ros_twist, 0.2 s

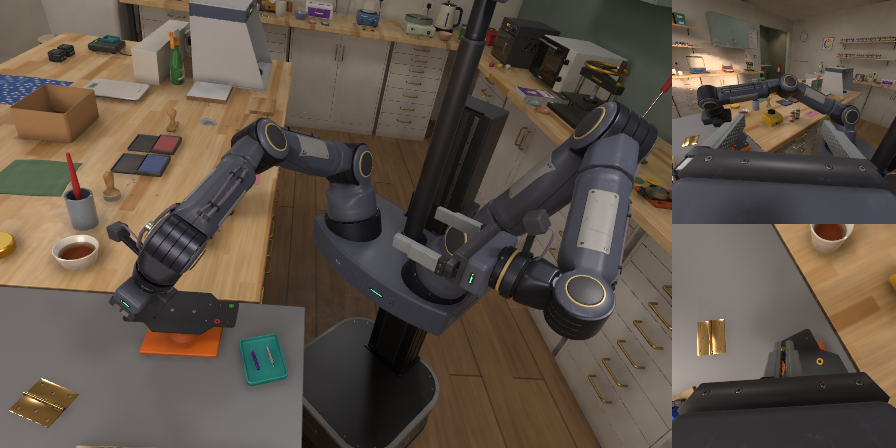R 686 -118 87, 22 -45 -87, -90 -43 0, 5. L 358 216 341, 7 -100 -7, -100 -6 -3, 110. Camera 848 453 702, -62 -52 -59, -71 69 14

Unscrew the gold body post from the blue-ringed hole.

right_twist: {linear: {x: 0.000, y: -0.003, z: 0.001}, angular: {x: -0.03, y: 0.00, z: 1.66}}
right_gripper: {position: 0.000}
left_twist: {linear: {x: -0.002, y: 0.000, z: 0.001}, angular: {x: 0.00, y: 0.00, z: 0.00}}
left_gripper: {position: 0.110}
